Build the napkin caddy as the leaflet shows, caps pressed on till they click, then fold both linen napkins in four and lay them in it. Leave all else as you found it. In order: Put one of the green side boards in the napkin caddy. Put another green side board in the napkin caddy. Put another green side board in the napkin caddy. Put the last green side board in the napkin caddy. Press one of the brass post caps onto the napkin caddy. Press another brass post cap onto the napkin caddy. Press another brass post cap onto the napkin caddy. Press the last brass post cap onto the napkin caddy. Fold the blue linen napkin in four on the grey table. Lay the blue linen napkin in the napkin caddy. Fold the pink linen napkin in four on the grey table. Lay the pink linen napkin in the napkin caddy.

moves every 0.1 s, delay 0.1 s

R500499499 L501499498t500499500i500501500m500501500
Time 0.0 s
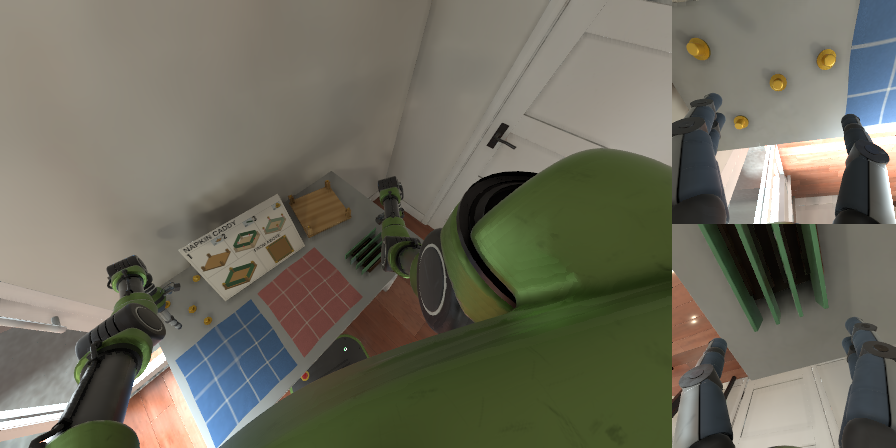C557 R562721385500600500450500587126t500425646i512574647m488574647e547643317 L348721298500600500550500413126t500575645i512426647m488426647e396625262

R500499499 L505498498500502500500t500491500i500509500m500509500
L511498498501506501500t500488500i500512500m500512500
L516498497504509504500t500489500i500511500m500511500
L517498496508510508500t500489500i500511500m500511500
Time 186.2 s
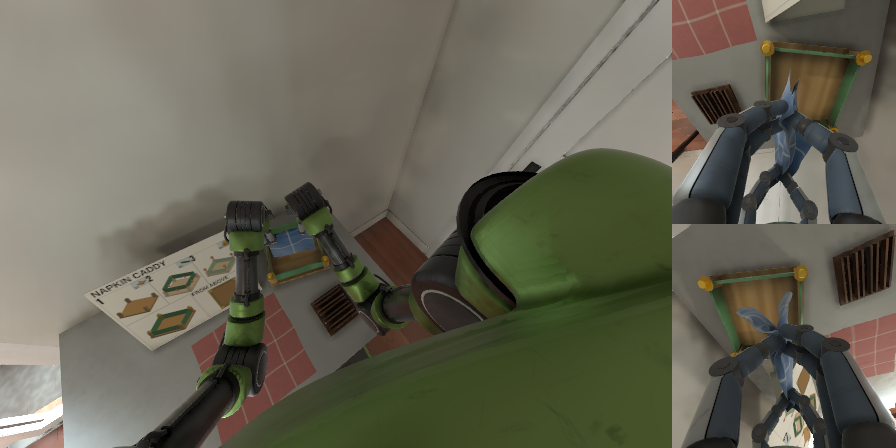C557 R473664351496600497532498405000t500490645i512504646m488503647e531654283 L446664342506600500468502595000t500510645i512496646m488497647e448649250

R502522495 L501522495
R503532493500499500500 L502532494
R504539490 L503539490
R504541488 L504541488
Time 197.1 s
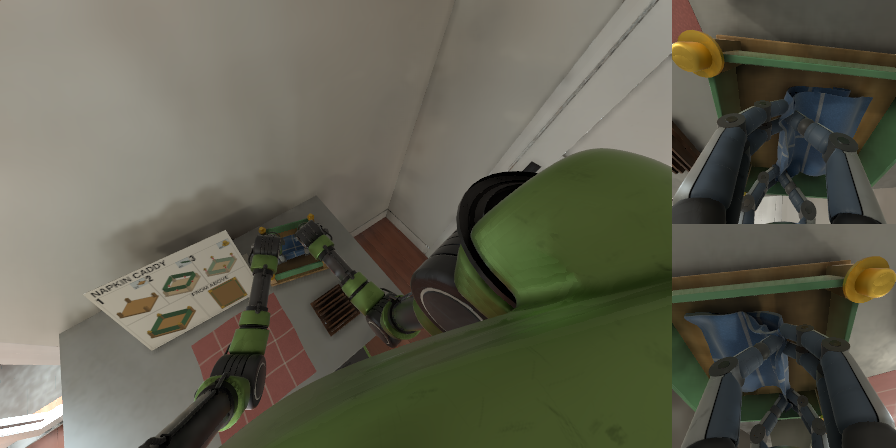C557 R471712357496600496533498406000t500490645i512504646m488503647e537656277 L444712348505600500467502594000t500510645i512496646m488497647e447652244

R492463524 L492463523
R492462524 L491462524
R492462524 L491463524
R491463525 L491463525
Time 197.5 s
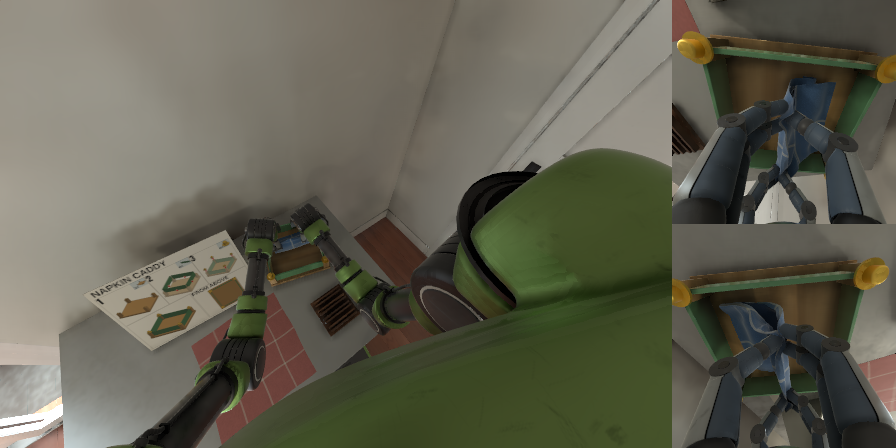C557 R469700365496600496533498406000t500490645i512504646m488503647e532654283 L441700356505600500467502594000t500510645i512496646m488497647e447649252

R491464525 L491464525
R491466526 L491465526
R491469527 L490468527
R491473528 L490472527
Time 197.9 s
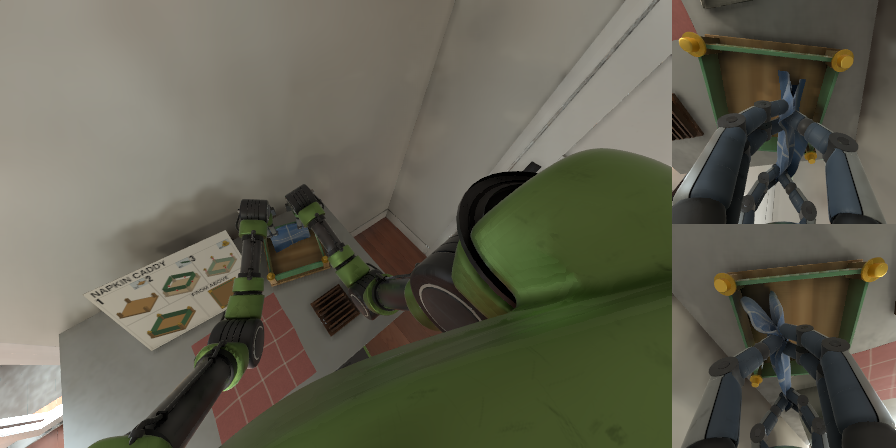C557 R466688374496600496533498406000t500490645i512504646m488503647e526652292 L438688365505600500467502594000t500510645i512496646m488497647e446644261

R490481527 L490481527
R491489524 L491489524
R493495519 L493495519
R496497513 L495497512
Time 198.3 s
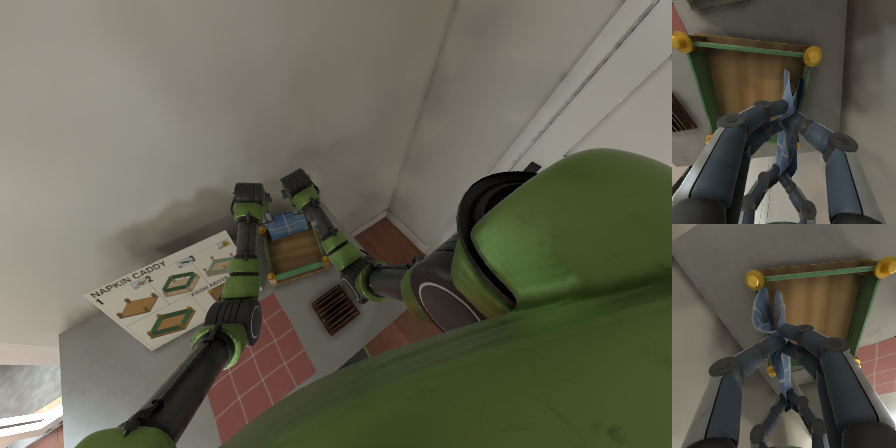C557 R462682383496600496533497406000t500490645i512504646m488503647e521648300 L435682374505600499467502594000t500510645i512496646m488497647e444637271

R498498506 L498498506
hold
hold
hold
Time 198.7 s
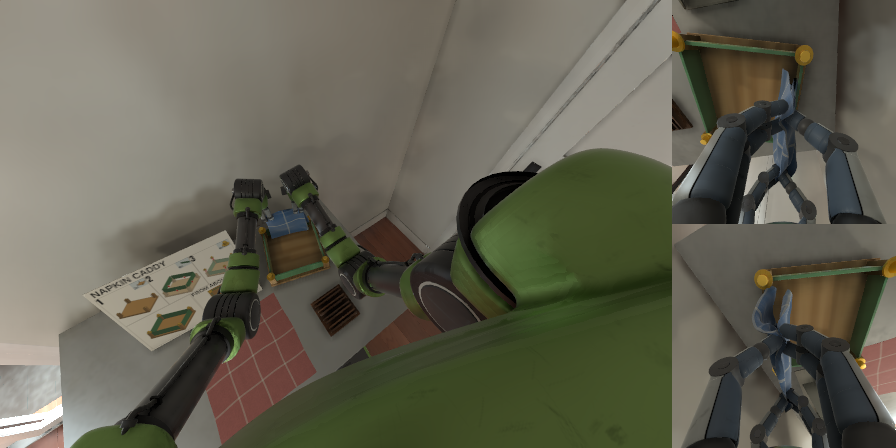C557 R462682386496600496533498406000t500490645i512504646m488503647e519646303 L434682377505600499467502594000t500510645i512496646m488497647e443635274

hold
hold
hold
hold
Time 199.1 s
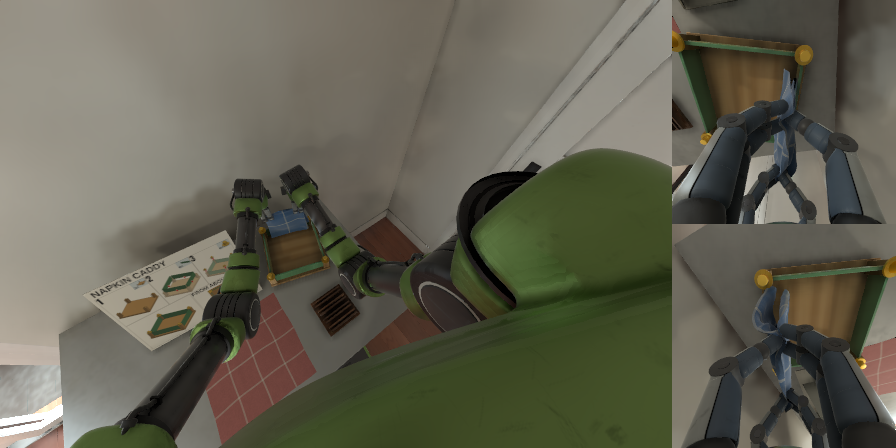C557 R461682386496600496533498406000t500490645i512504646m488503647e519646303 L434682377505600500467502594000t500510645i512496646m488497647e443635274

hold
hold
hold
hold
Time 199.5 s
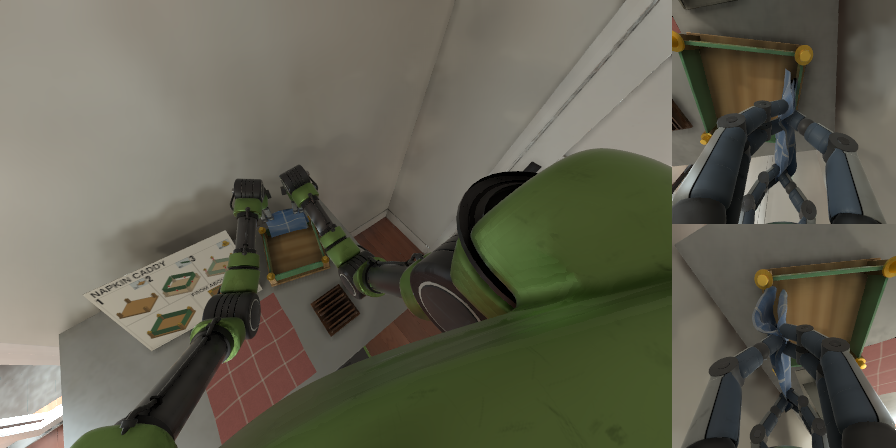C557 R461682386496600496533498406000t500490645i512504646m488503647e519647303 L434682377505600500467502594000t500510645i512496646m488497647e443635274

hold
hold
R501504497 L500505497
R502511494 L501511494
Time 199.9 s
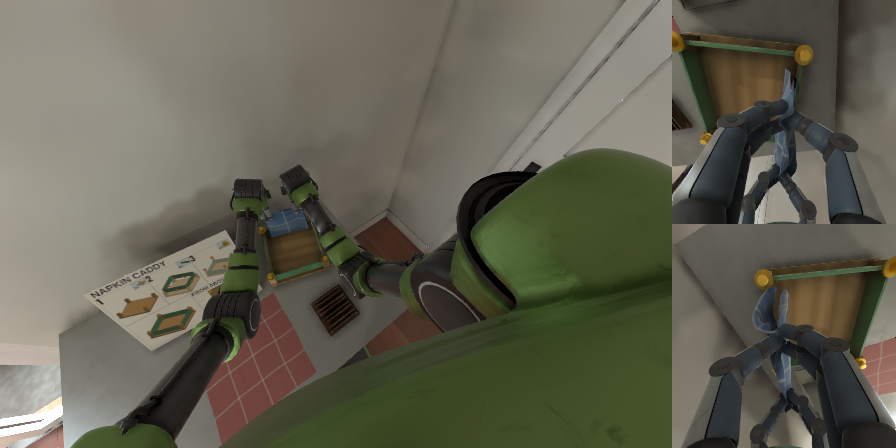C557 R461682386496600496533498406000t500490645i512504646m488503647e519647303 L434682377505600500467502594000t500510645i512496646m488497647e443635274

R504521487 L504521487
R506528480 L507528479
R509532473 L509533472
R511533468 L511533468
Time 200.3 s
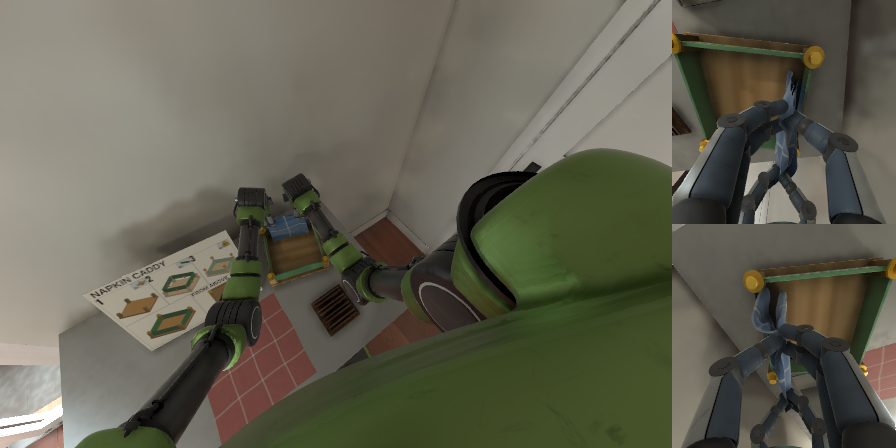C557 R463689382496600496533498406000t500490645i512504646m488503647e521648299 L435689372505600500467502594000t500510645i512496646m488497647e444638270

R512533465 L511532466
R512533464 L511532465
R512532465 L511533464
R512532465 L511533465
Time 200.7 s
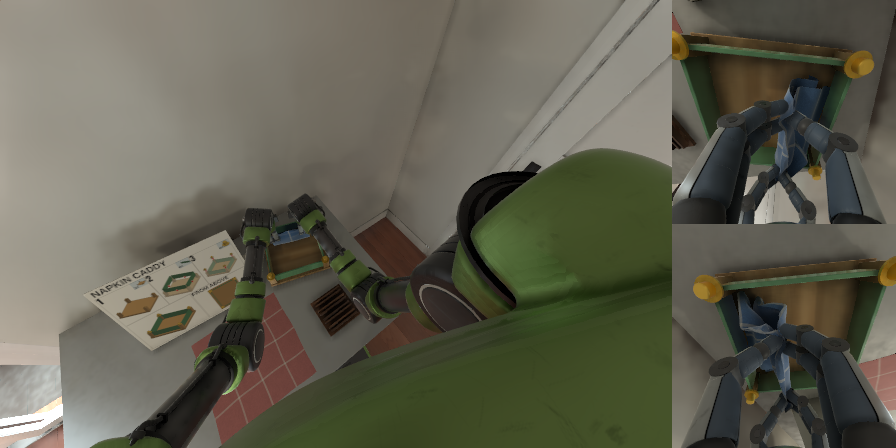C557 R467701371496600496533498406000t500490645i512504646m488503647e528653290 L439701362505600500467502594000t500510645i512496646m488497647e446645260

R512532465 L512533465
R511532466 L512531466
R511529469 L511528468
R509525473 L508524473
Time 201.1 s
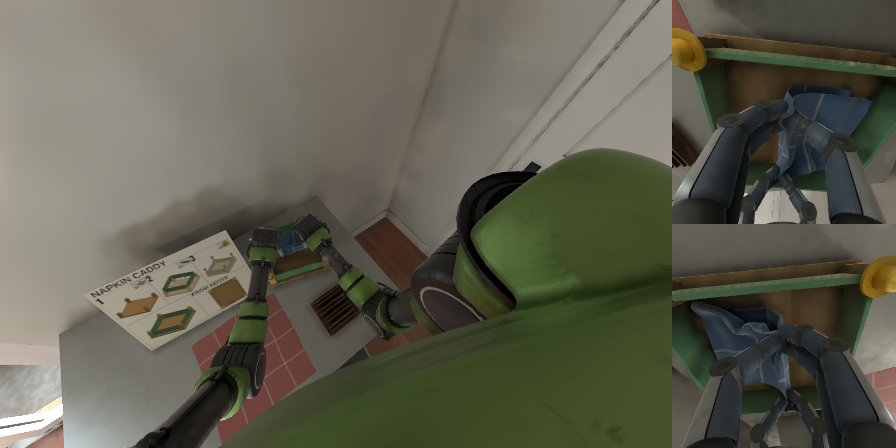C557 R471712360496600496533498406000t500490645i512504646m488503647e534655280 L443712350505600500467502594000t500510645i512496646m488497647e447650248

R507518480 L506518480
R504512487 L504512487
R502505493 L502506493
hold
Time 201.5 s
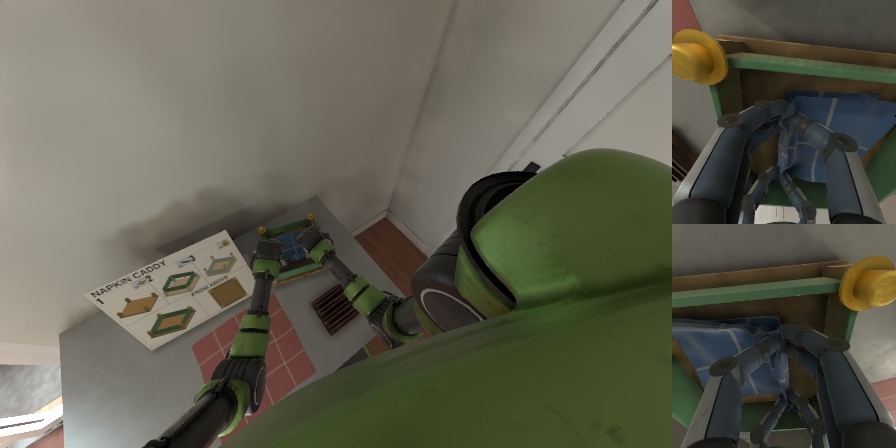C557 R473718354496600496533498406000t500490645i512504646m488503647e539656275 L445718344505600500467502594000t500510645i512496646m488497647e448652242

R501500498
hold
hold
hold
R502499494 L502499493
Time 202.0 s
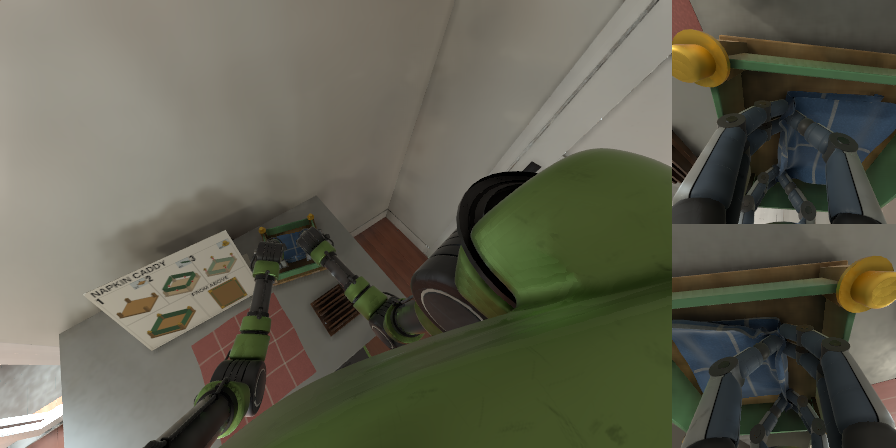C557 R473718353496600496533498406000t500490645i512504646m488503647e539656274 L445718344505600500467502594000t500510645i512496646m488497647e448652241

R504498489 L504498489
L504498489
R502498493
hold
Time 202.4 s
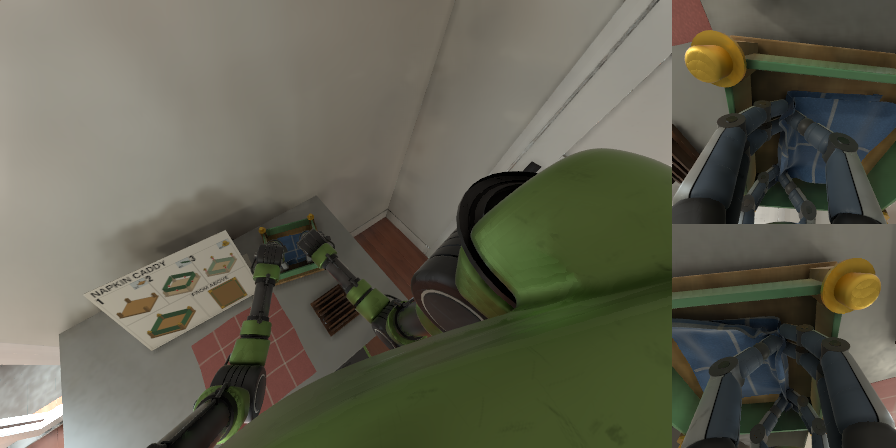C557 R474718350496600496533498406000t500490645i512504646m488503647e541656273 L446718341505600500467502594000t500510645i512496646m488497647e448653239

hold
hold
hold
hold
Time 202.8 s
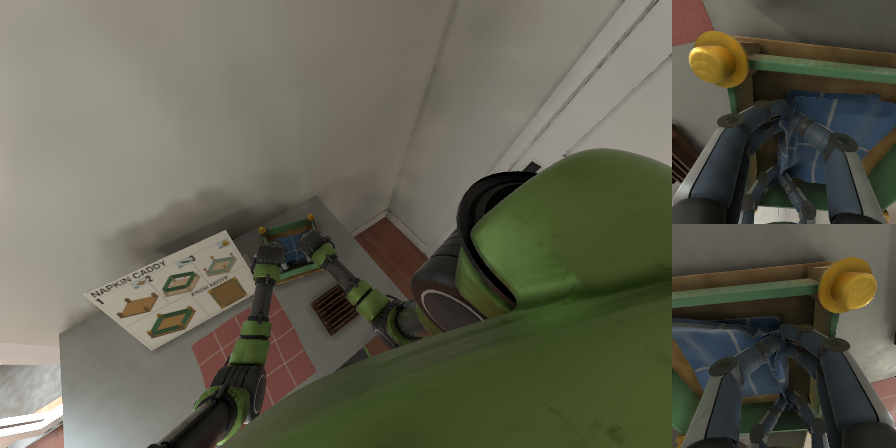C557 R474718350496600496533498406000t500490645i512504646m488503647e541656272 L446718341505600500467502594000t500510645i512496646m488497647e448653238

R501497499m500486493 L500497498i500510495m500513494
R501495499t500510496i500496497m500493495 L500495498t500491495i500505497m500507496
R500491499t500499499i500506499m500505498 L500491499t500501499i500494500m500495499
R500487499t500492501i500513501m500514500 L500487499t500508501i500487501m500486500
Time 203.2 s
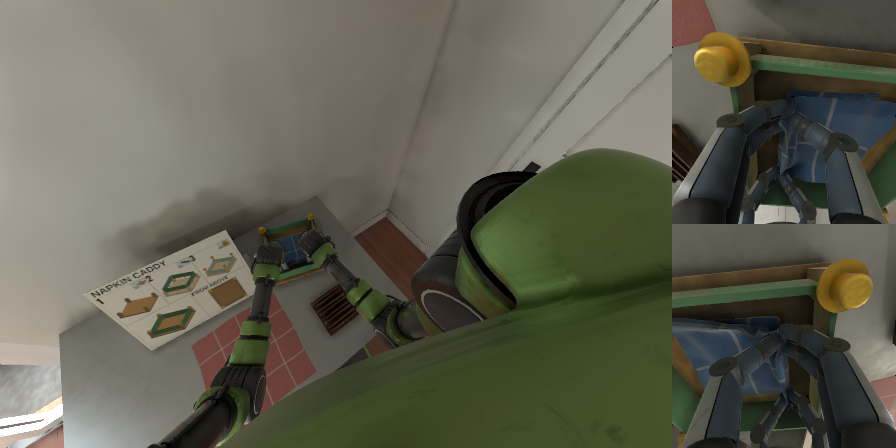C557 R474717350496600496533498406000t500490644i512505646m488504647e541656272 L446717341505600500467502594000t500510644i512496645m488496646e448653238

R500481500t500490501i500514501m500515500 L500482500t500510501i500486501m500485500
R500478500i500510501 L500478500i500490501m500489501
R500482500i500504500m500505500 L500475500i500496500m500495500
R500488500m500501500 L500473499500499500500t500501500i500499500m500499500
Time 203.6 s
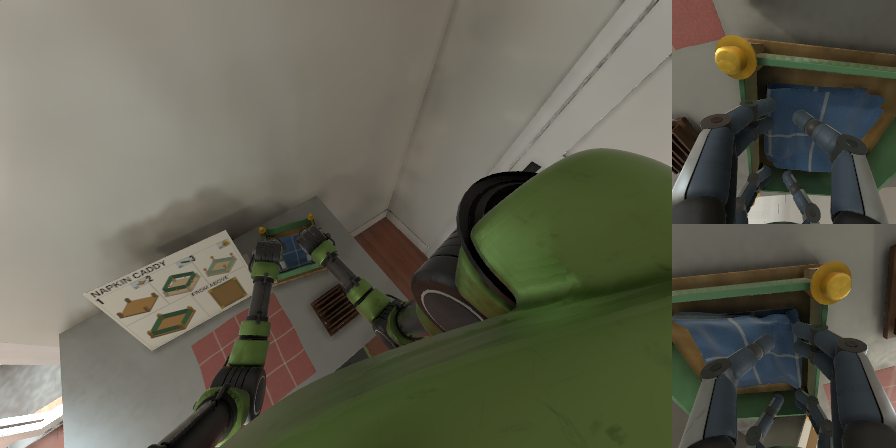C557 R474711350496600496533498406020t500481645i512518646m488518646e541656272 L446711341505600500467502594020t500519645i512482646m488482646e448653238

R500491499 L500467498500498500500
R500492499 L500462496500494499500
R500490499 L501463489501483496500
R500489499 L501468480502469493500
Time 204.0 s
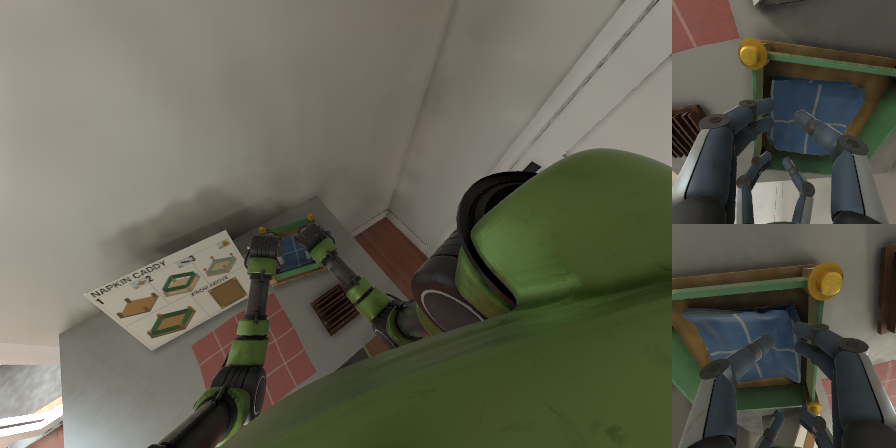C557 R474708350496600496533498406021t500481645i512518646m488518646e541656272 L446700340506600500463502593021t500520645i512482646m488482646e448653238

R500487499 L502476472504457491500
R500487499 L502481468505450490500
R500486499 L502484466507446491500
R500485499 L502485466508445491500
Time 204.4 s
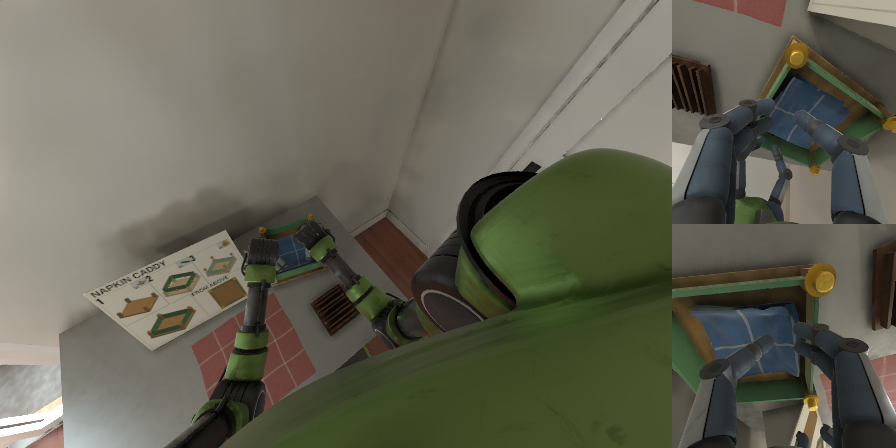C557 R474704350496600496533498406021t500481645i512518646m488518646e541656273 L447692332514599510424504565021t500520645i512482646m488482646e448655231

R500486499 L503486467509446493500
R500486499 L503487469510449495500
R500489499 L503489474508458497500
R500491499 L502492480507468498500
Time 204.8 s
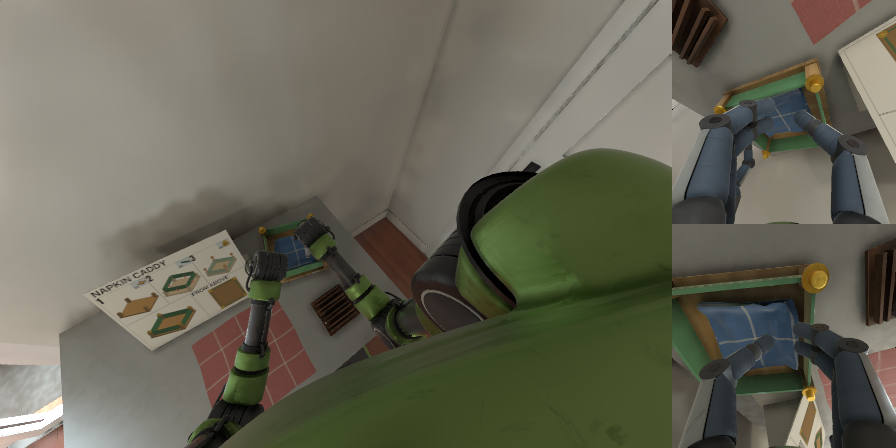C557 R474700350496600496533498406021t500481645i512518646m488518646e540656273 L448687321510595529401507509021t500520645i512482646m488482646e448656222

R500494499 L502495487504479499500
R500496500 L501497491503487499500
L501498495501493500500
hold
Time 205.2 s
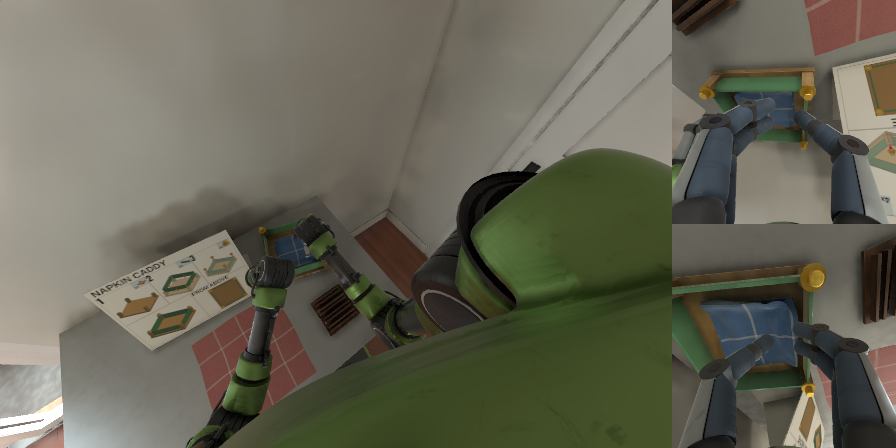C557 R474698351496600496533498406021t500481645i512518646m488518646e540656274 L448685317503593536402509484021t500520645i512482646m488482646e448656219

hold
hold
hold
hold
B496502504
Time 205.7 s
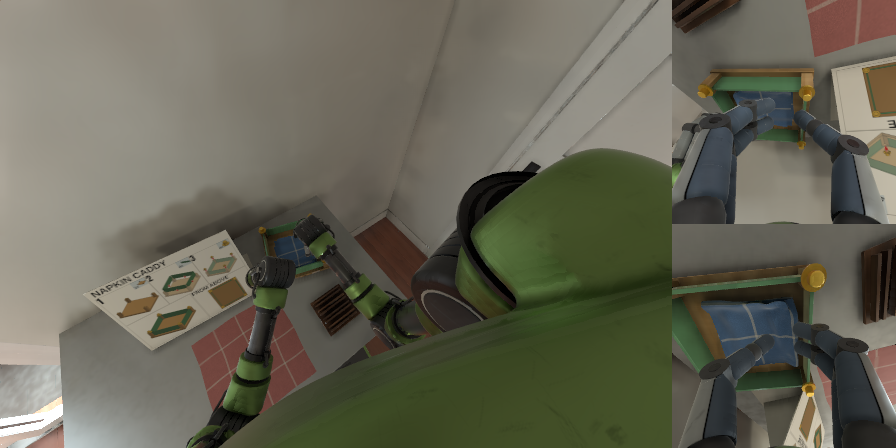C557 R474698351496600496533498406021t500481645i512518646m488518646e540656274 L448685317502593536402509482021t500520645i512482646m488482646e448656219

B486507515
B472514530
B459520542
B453524549
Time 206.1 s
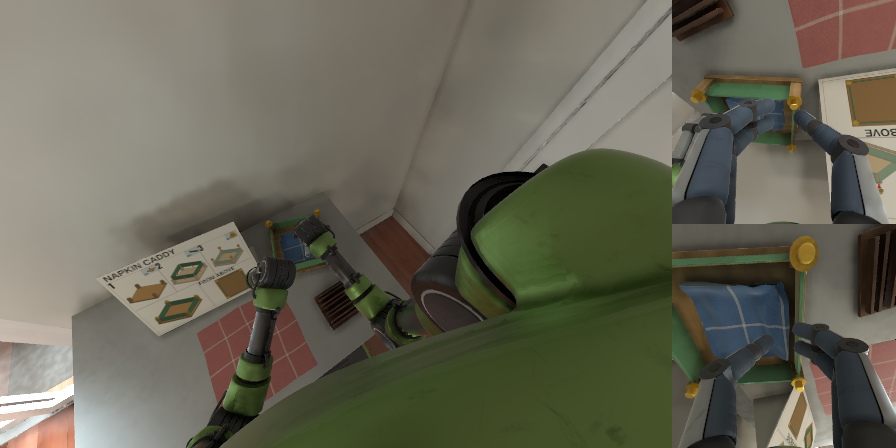C557 R474698348496600495533497406021t500481645i512518646m488518646e541656271 L448686315502594535402508482021t500520645i512482646m488482646e448656218

B453524549
B460520542
B472514530
B488506514
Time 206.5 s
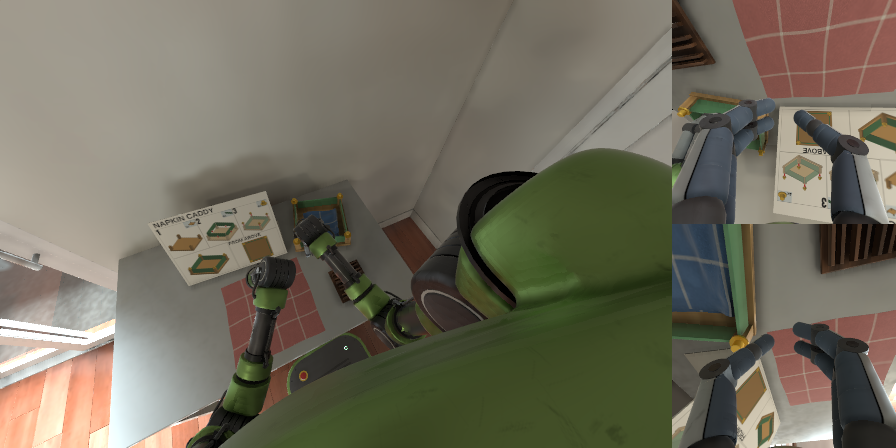C557 R474697352496600497533498406021t500481645i512518646m488518646e542656279 L449685319502593537402509483021t500520645i512482646m488482646e449656225

hold
hold
hold
hold
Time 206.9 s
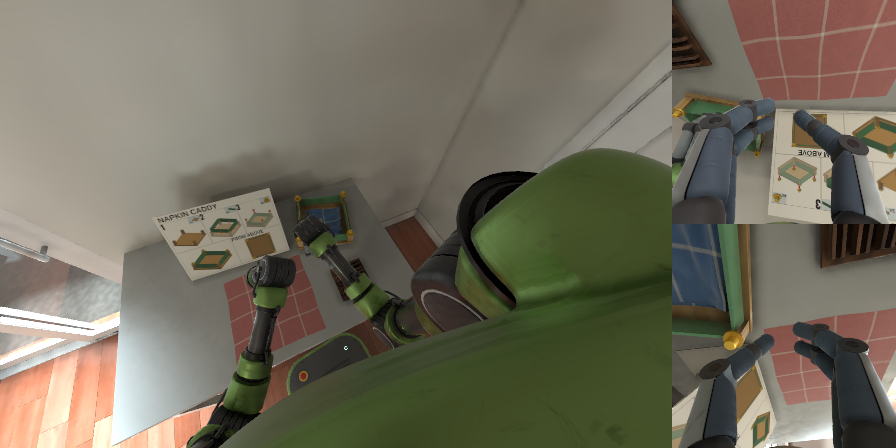C557 R473698350496600496533497406021t500481645i512518646m488518646e539656272 L448685316502593536402509482021t500520645i512482646m488482646e448656217

hold
hold
hold
hold
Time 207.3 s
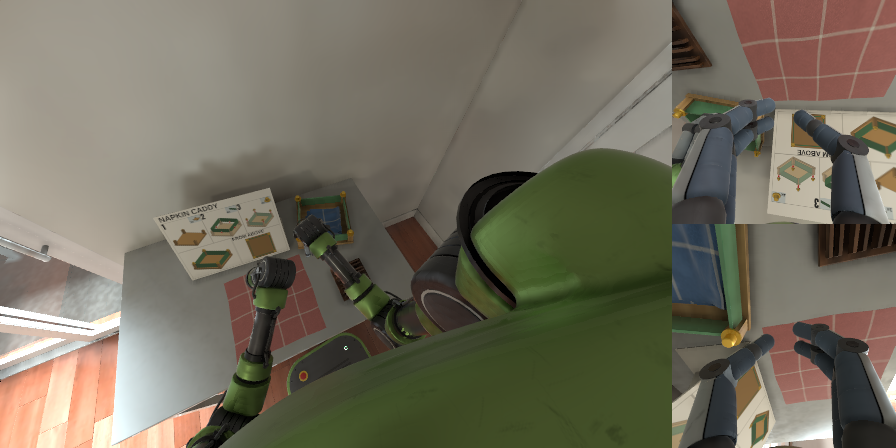C557 R474697351496600497533498406021t500481645i512518646m488518646e540656275 L448685317502593536402509482021t500520645i512482646m488482646e448656220

hold
hold
hold
hold
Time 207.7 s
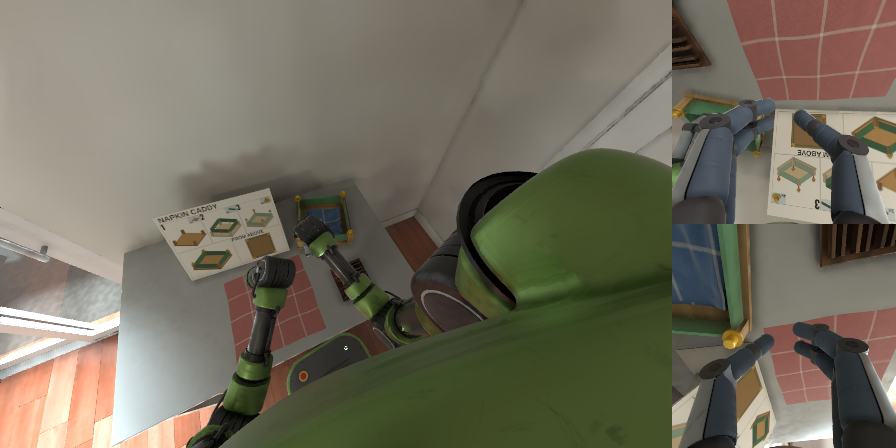C557 R474698350496600496533498406021t500481645i512518646m488518646e540656273 L448685317502593536402509482021t500520645i512482646m488482646e448656218

R498499498500506500500t500492500i500509500m500508500 L500500496500496500500t500508500i500491500m500492500
R495500498500513500500t500485500i500515500m500515500 L501502494501491500500t500515500i500485500m500485500
R490502496500526500500 L502506488507484499500t500513500
R486502494500537499500 L502509481515479497500
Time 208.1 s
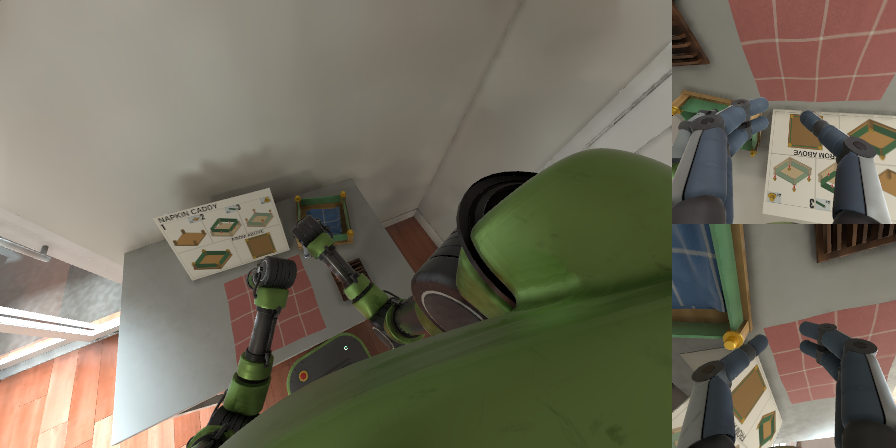C557 R473698350496600496525498403040t500470645i512528646m488528647e539656274 L448686316500593537403509477040t500530645i512472646m488472647e448656219

R483503492500547499500 L502511475522475493500i500497500
R481502492501552499500 L502511473525474488500
R480503492501555499500 L502511474524472482500
R479502492501555500500 L501510477521472478500
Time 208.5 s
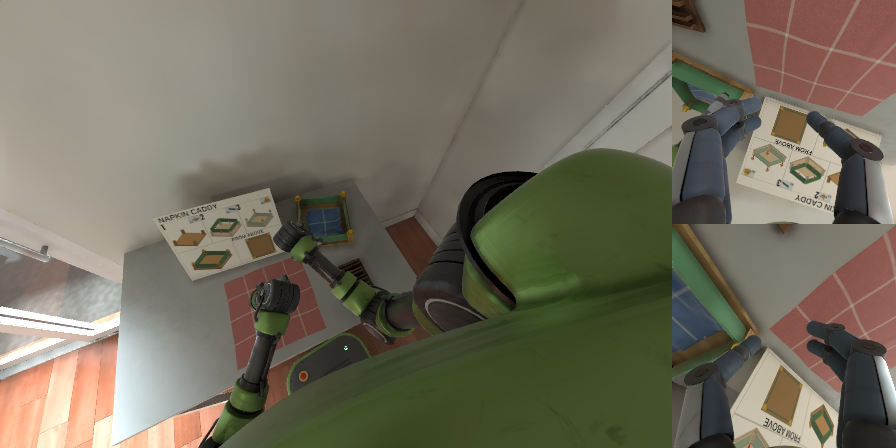C557 R467699348495600499472497404050t500466645i512533646m488533646e533655278 L449689309494582557415526454050t500534645i512467646m488467646e445656206

R479503493501555502500 L501509481518471475500
R480503492502553505500 L501508483514471474500
R481504491504550514500 L502506485511470473500
R482504490507546523500 L502506485508469472500
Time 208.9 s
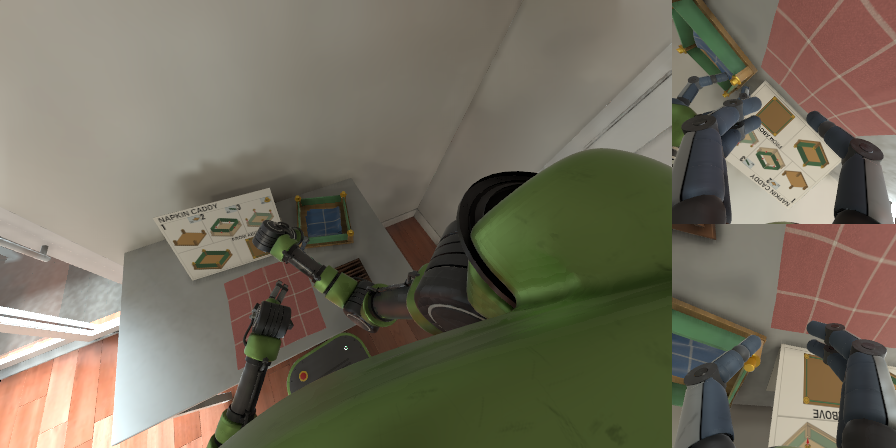C557 R460700346493600504420497440050t500466645i512533646m488533646e523653284 L449692303494570571446557439050t500534645i512467646m488467646e442653192

R483504490507545529500 L503505486505469472500
R484503491503545530500 L503505486502468472500
R486503492498547529500 L503505487500468473500
R486503494493548527500 L502505488497468473500
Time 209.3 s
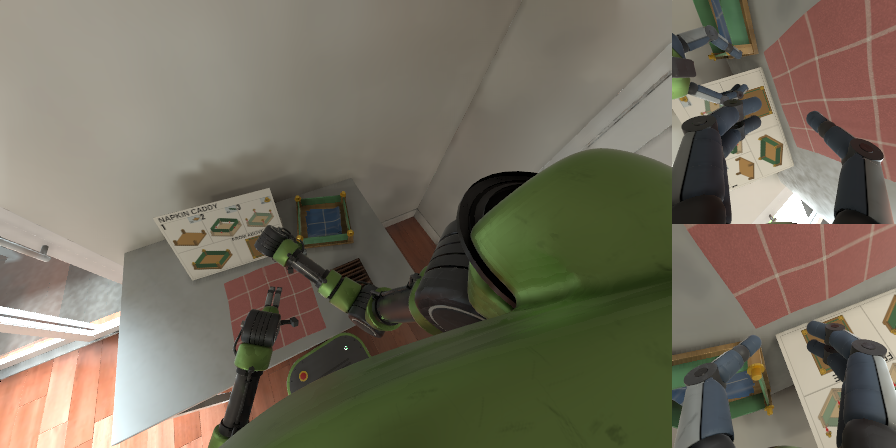C557 R453702343468592521405470487050t500466645i512533646m488533646e525654282 L450694298490568572492572431050t500534645i512467646m488467646e442651186

R486503495489549524500 L501505489495468474500
R487502495485549521500 L501504489493468474500
R487502494482550516500 L502504488490468475500
R487502494479550512500 L502505487488468476500
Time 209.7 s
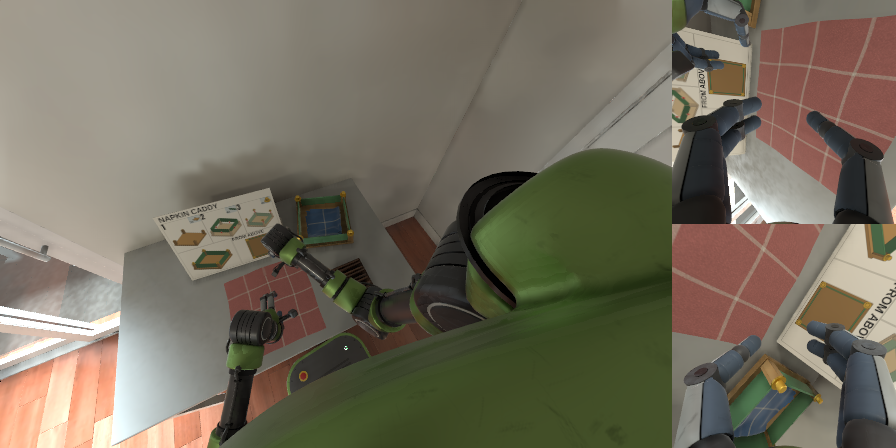C557 R448703341459585532426448543050t500466645i512533646m488533646e528654281 L450696294486576563540563433050t500534645i512467646m488467646e445651185

R485502494477549507500 L502505487486468478500
R485501495475548502500 L502506486484468479500
R483501495473547495500 L502506485481468481500
R482501495471545490500 L502507484479468482500
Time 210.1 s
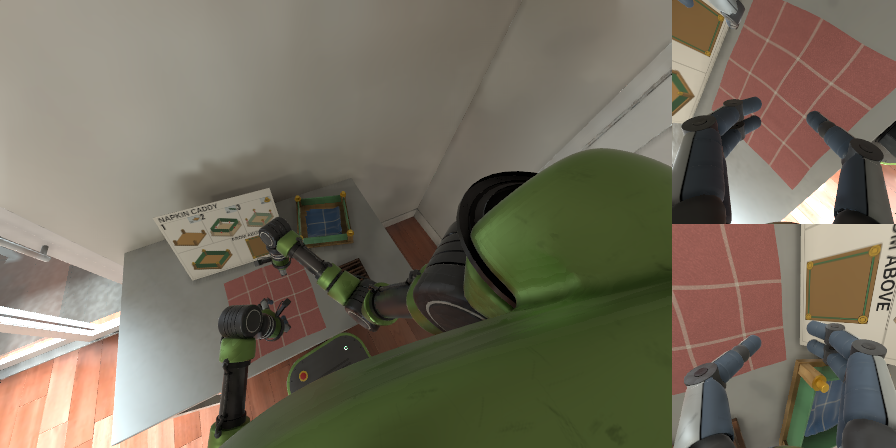C557 R443704340470591529469462587050t500466645i512533646m488533646e523653286 L451698289487589544577537448050t500534645i512467646m488467646e449652188

R480502495471543485500 L501508482477469485500
R479502495474542482500 L501509480476470487500
R479502493481546487500 L502511479475469490500
R480503492490550494500 L503512477477468493500
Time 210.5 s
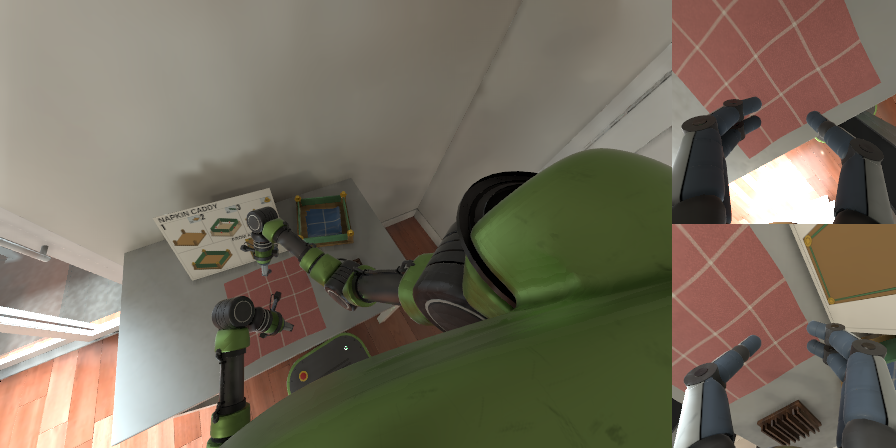C557 R436705337497600506515494599050t500466645i512533646m488533646e510646296 L451702282493599514596510474050t500534645i512467646m488467646e451653193

R482505491497554499500 L503513477485465495500
R483507491500554501500 L503515477495463497500
R484511492501550501500 L503519479501464499500
R486515493501544501500 L502524483503468500500
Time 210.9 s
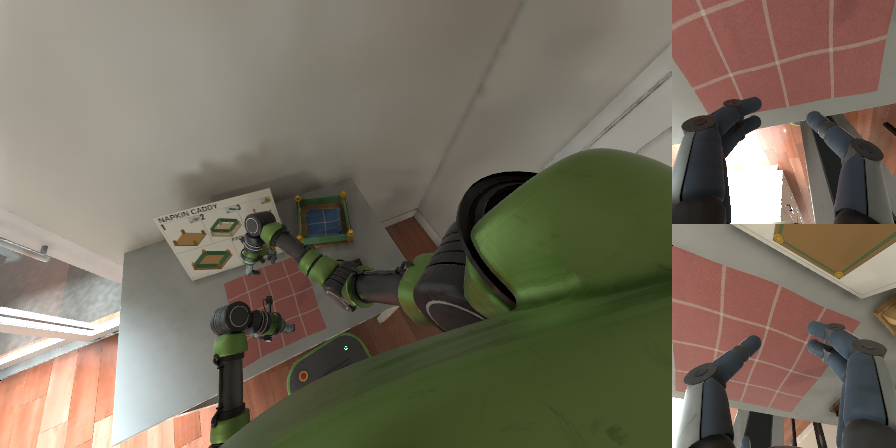C557 R430707335502600501570498572050t500466645i512533646m488533646e510646296 L452707275498600496599502514050t500534645i512467646m488467646e452653191

R489521495501533501500 L501526489503478501500
R493524498501522501500 L500525494502487501500
R497522499500511501500 L500519498
R500516500 L501513499
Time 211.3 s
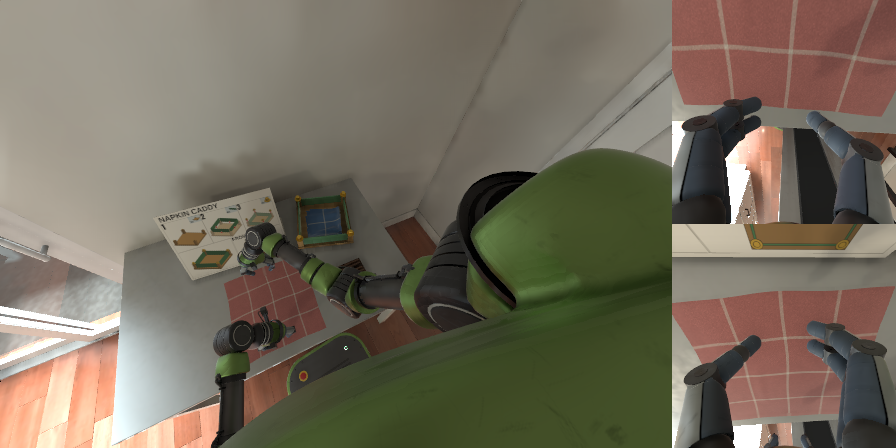C557 R426714334502600500591498541050t500466645i512533646m488533646e512648293 L452715272498600498592502539050t500534645i512467646m488467646e455650182

hold
R501503499
L501500499
hold
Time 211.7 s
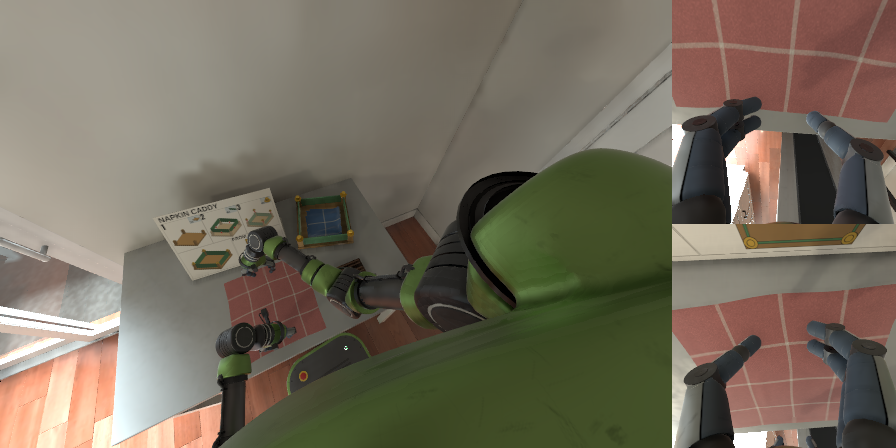C557 R426717333502600500592498539050t500466645i512533646m488533646e512648292 L452718271498600499592502539050t500534645i512467646m488467646e455649181

hold
hold
R501499500
hold
R502499500 L502499500
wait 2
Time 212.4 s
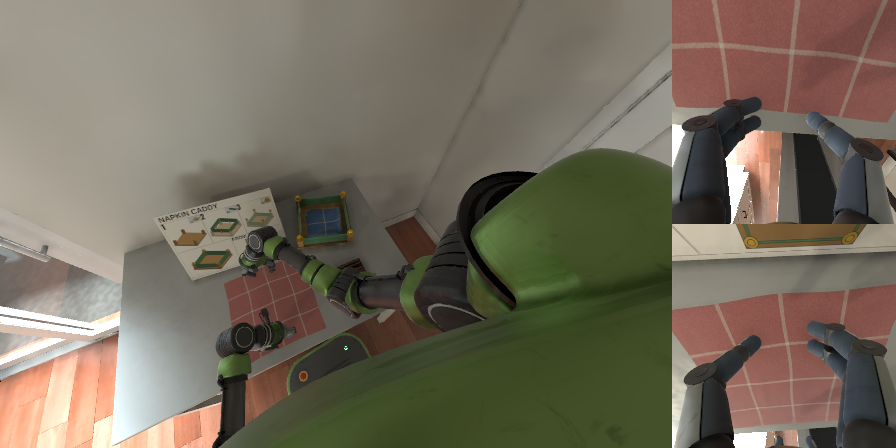C557 R426717333502600500592498540050t500466645i512533646m488533646e512648292 L452718271498600499592502539050t500534645i512467646m488467646e455649181

hold
R499506502501501500500 L499506502
R498513505 L498513505
R497519506 L497519506
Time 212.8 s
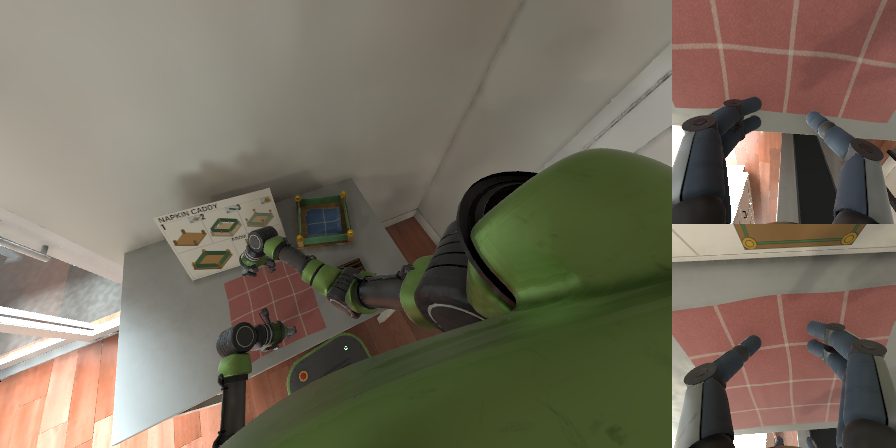C557 R426719334502600501592498539050t500466645i512533646m488533646e512648292 L452718272498600499592502539050t500534645i512467646m488467646e454650182

R498521506 L498522505501500500500
R499520504 L499520504
R500517501 L500516502
L500509500
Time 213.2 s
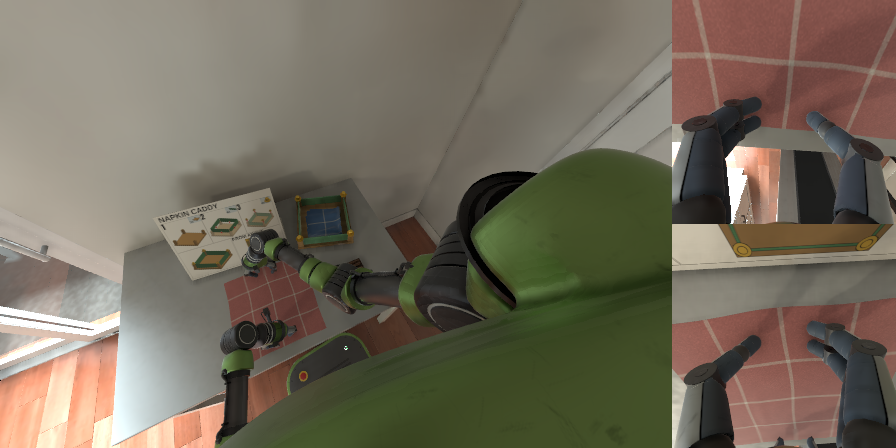C557 R425726336502600501592498539050t500466645i512533646m488533646e509646294 L451725274498600499592502539050t500534645i512467646m488467646e455651184

R501504499 L501504499500500500500
hold
Rt500499501
hold
Lt500501501
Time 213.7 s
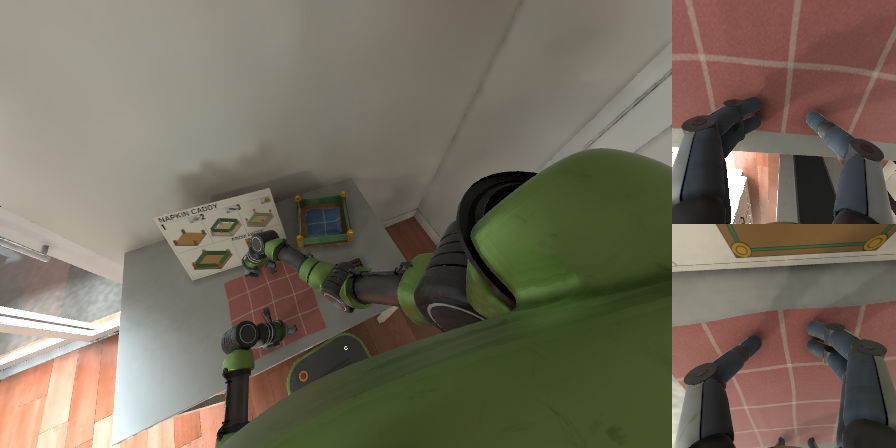C557 R424727336501600501592499539050t500466645i512533646m488533646e508646296 L451727274499600500592501539050t500534645i512467646m488467646e454651186

Rt500504500i500495500m500495500 Lt500496500i500505500m500505500
hold
Rt500504500 Lt500495500i500505500m500505500
Rt500504500i500495500m500495500 Li500505500m500505500
Rt500504500 Lt500496500i500505500m500505500
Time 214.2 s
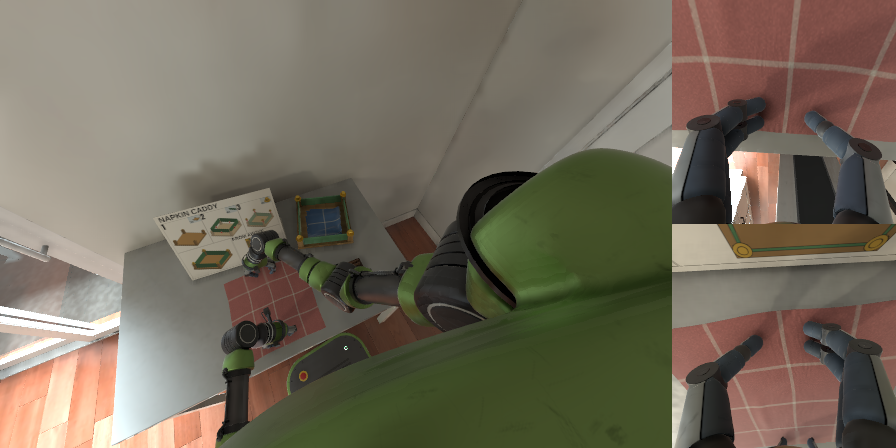C557 R424727336501600501592499539044t500468645i512529646m488529646e508646296 L451727274499600500592501539043t500532645i512472646m488471646e454651186

Rt500499500i500496500m500496500 Lt500496500i500504500m500505500
Rt500499500i500496500m500496500 L500502498t500496500i500504500m500504500
Ri500496500m500496500 Lt500496500i500504500m500504500
Ri500496500m500496500 Lt500496500i500504500m500504500
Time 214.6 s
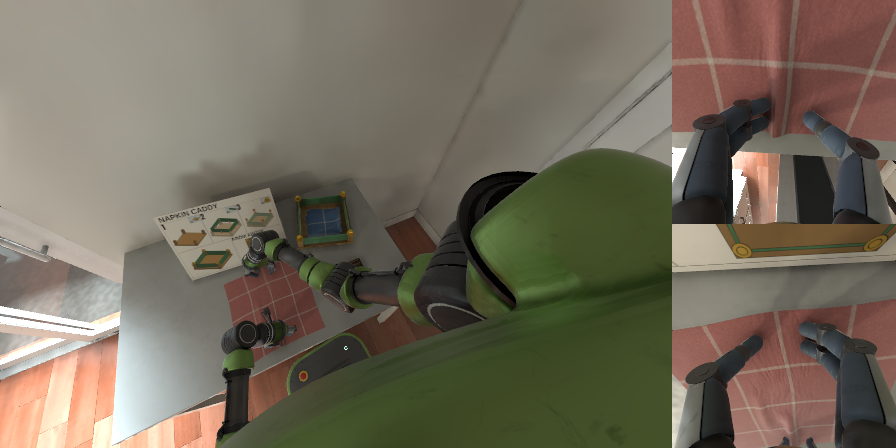C557 R424727336501600501592499539040t500467645i512524646m488525646e508646296 L451727274499600500592501539036t500530645i512477646m488476646e454651186

Ri500496500m500496500 Lt500496500i500504500m500504500
Ri500496500m500496500 Lt500496500i500504500m500504500
Ri500496500m500496500 Lt500501500i500504500m500504500
Ri500496500m500496500 Li500504500m500504500
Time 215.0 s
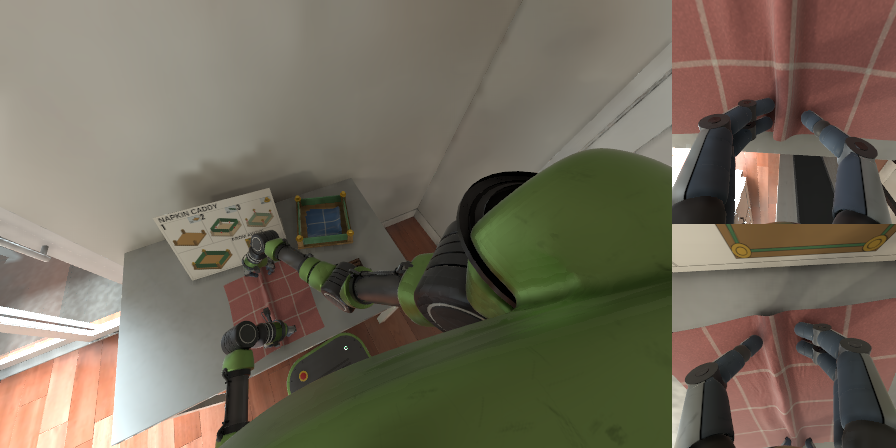C557 R424727336501600501592499539035t500467645i512519646m488520646e508646295 L451727274499600500592501539029t500528645i512482646m488481646e454651186

Ri500496501m500496501 Li500505500m500504500
Rt500499501i500496501m500496501 Lm500504500
Ri500496500m500496500 Li500504500m500504500
Ri500495500m500495500 Li500504500m500504500
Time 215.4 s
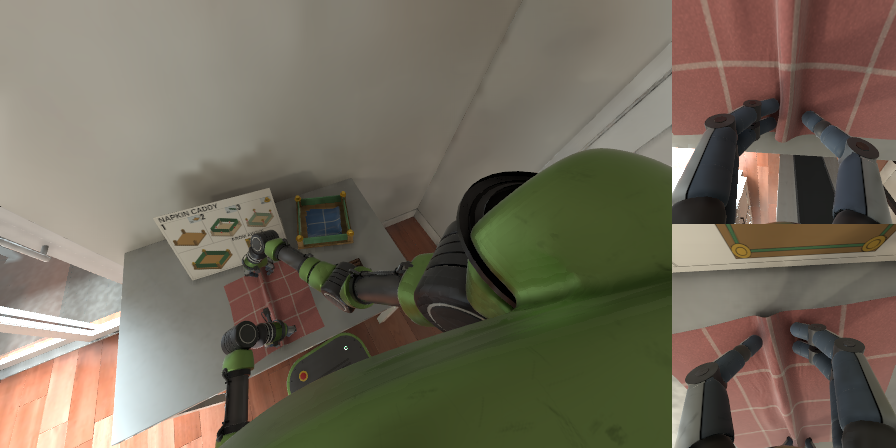C557 R424727336501600501592498539031t500467645i512515647m488516647e508646296 L451727274499600500592501539026t500529645i512486646m488485646e454651186

Ri500495500m500495500 Li500504500m500504500
Ri500495500m500495500 Li500504500m500504500
Ri500495500m500495500 Li500504500m500504500
Ri500495500m500495500 Li500504500m500504500
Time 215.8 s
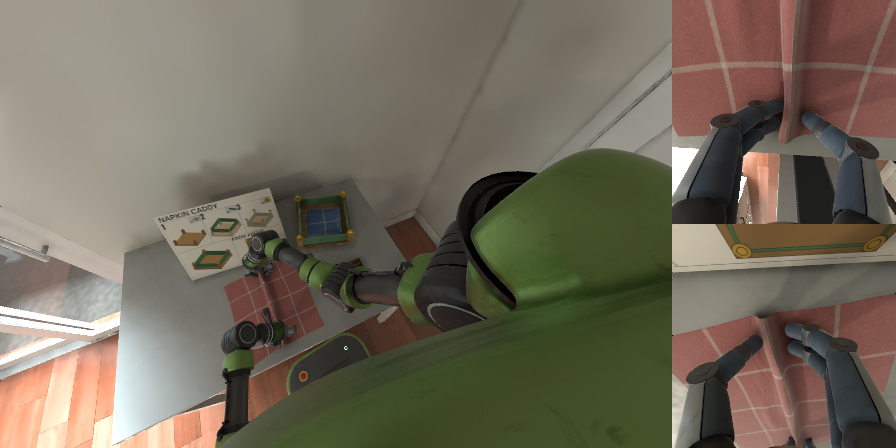C557 R424727336501600501592499539025t500467645i512509647m488510647e508646296 L451727274499600500592501539021t500529645i512491646m488490646e454651186

Ri500495500m500495500 Li500504500m500504500
Ri500495500m500495500 Li500504500m500504500
Ri500495500m500495500 Li500504500m500504500
Ri500496500m500495500 Li500504500m500504500
